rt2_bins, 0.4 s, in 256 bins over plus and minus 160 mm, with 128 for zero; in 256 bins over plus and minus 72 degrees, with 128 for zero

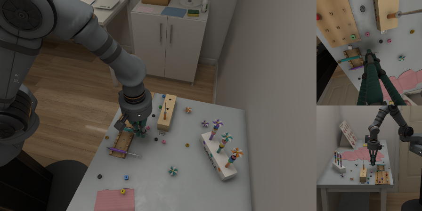R 539 -19 54, 2 -3 -100, 100 9 2, 8. Base. Camera 536 -385 647, 12 63 -77, 99 -17 1

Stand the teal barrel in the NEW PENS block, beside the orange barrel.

0 142 142 167 98 100 119 255 128 128 128
